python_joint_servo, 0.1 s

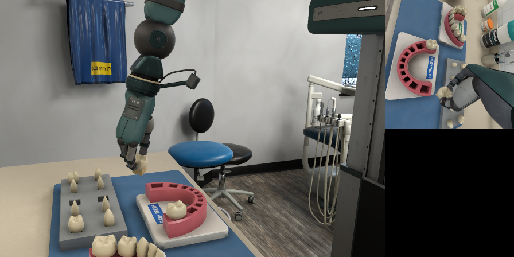R joints 3 62 102 1 -57, 547 -46 1019, -12 -50 -86, 62 64 -46, 13, tips 15 28 124, 15 67 125, 7 45 63. Torso joints 971. Base. Camera 660 630 1248, -31 -92 -24, -95 32 1
arm.servo_j([0.053, 1.077, 1.774, 0.012, -0.992])
arm.gripper.move(0.013)
arm.move_thumb(0.015, 0.028, 0.124)
arm.move_index(0.015, 0.067, 0.125)
arm.move_middle(0.007, 0.045, 0.063)
torso.move(0.971)
base.move(0.000, 0.000, 0.000)

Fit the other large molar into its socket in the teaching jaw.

arm.servo_j([0.036, 1.055, 1.815, 0.032, -1.138])
arm.gripper.move(0.000)
arm.move_thumb(0.016, 0.038, 0.121)
arm.move_index(0.016, 0.056, 0.123)
